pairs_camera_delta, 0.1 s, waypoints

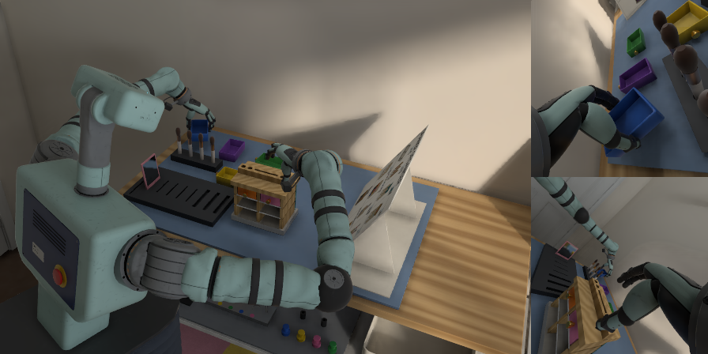R 28 -20 1395, -26 46 85, -42 -85 32, 68, tips 13 -1 105, 18 79 105, 3 80 105. L -223 -166 1868, -3 79 61, -100 2 -8, 53, tips 13 -5 105, 18 -70 105, 3 -71 106. Base. Camera 1799, 2 -82 -58

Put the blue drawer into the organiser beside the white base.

R: position x=-1 y=+0 z=+0 rotation rx=-0.1 ry=+0.1 rz=-0.2 grip=+1 thumb thumb_x=+0 thumb_y=-1 thumb_z=+0 index index_x=+0 index_y=+0 index_z=+0 middle middle_x=+1 middle_y=-1 middle_z=+0 | L: position x=+12 y=-53 z=-98 rotation rx=+13.4 ry=-8.3 rz=-4.5 grip=-14 thumb thumb_x=+1 thumb_y=-17 thumb_z=-1 index index_x=-1 index_y=+11 index_z=-1 middle middle_x=+0 middle_y=+5 middle_z=-1 | base forward=+0 left=+1 turn_left=+0.0
